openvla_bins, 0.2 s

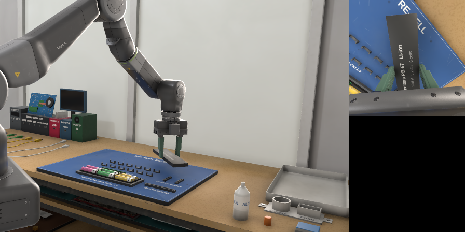R -17 134 1202, -5 99 13, 93 -1 37, 51. Base. Camera 368, 5 -99 -14

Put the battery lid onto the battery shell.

104 129 114 124 206 138 96 128 128 128
